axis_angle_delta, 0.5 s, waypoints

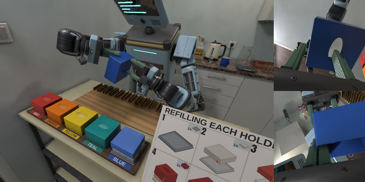R 497 8 1184, -62 74 -26, -1 -34 -94, 1. L 469 73 1137, 0 -94 35, -1 -35 -94, 58. Base. Camera 988 368 1339, -78 -39 -49, -47 88 5

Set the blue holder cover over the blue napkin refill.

right position: 0.0 0.0 0.0; gripper: 0.0
left position: 0.0 -1.8 0.6; rotation: 0.18 0.89 0.42 0.1
base: 0.0 0.0 0.0
